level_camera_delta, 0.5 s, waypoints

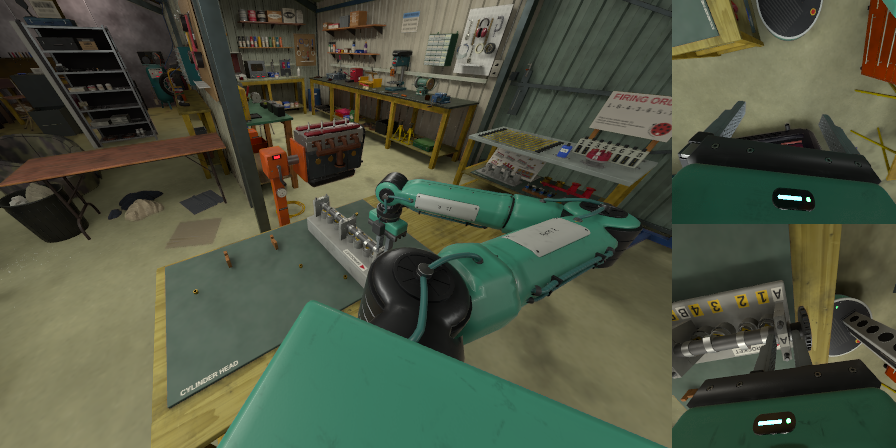R 151 499 511, 2 100 -2, 58 -3 -82, 23. L -420 92 -222, 1 100 0, 17 0 -98, 110. Base. Head -66 38. Camera 665, 0 62 78, 100 0 0

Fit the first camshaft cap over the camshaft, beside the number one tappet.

R501487501500499500499 L500500500 B500500500 E500500
